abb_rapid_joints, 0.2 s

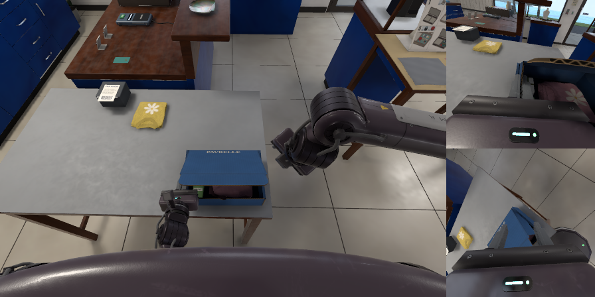R joints 75 53 -87 130 -83 -40 34, 431 -176 280, 47 -3 -88, -68 -64 -34, 56. L joints 4 36 -79 99 69 -21 -148, 426 133 134, 95 1 -32, 2 -100 4, 3. Torso joints 914. Base. Head 0 57. Camera 124 -2 792, 54 0 -84, 0 -100 0
T_ROB_R: MoveAbsJ [75.4,53.0,-86.7,130.0,-83.3,-39.6,34.2], vmax, fine, tool0;
T_ROB_R: g_MoveTo 55.7;
T_ROB_L: MoveAbsJ [3.7,35.9,-79.2,98.7,69.2,-21.3,-148.1], vmax, fine, tool0;
T_ROB_L: g_MoveTo 2.6;
Set_torso [914.4];
Set_base [0.0,0.0,0.0];
Set_head [-0.1,57.3];

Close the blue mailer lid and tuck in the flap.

T_ROB_R: MoveAbsJ [84.4,46.0,-94.9,127.0,-83.8,-32.8,48.5], vmax, fine, tool0;
T_ROB_R: g_MoveTo 58.7;
T_ROB_L: MoveAbsJ [3.7,35.7,-79.3,98.3,69.2,-21.1,-147.7], vmax, fine, tool0;
T_ROB_L: g_MoveTo 3.7;
Set_torso [916.2];
Set_base [-0.2,-0.1,0.0];
